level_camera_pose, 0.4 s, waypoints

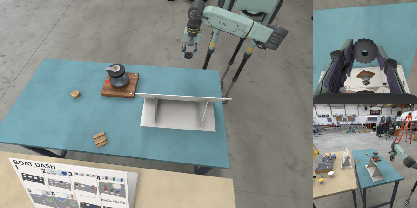R 171 657 749, 0 100 0, 98 0 -19, 42. Base. Camera 858, -2 85 53, 100 3 0
R543664437500600500598500481042 B500500500

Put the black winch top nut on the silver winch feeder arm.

R543664437500600500598500481037 B513422516
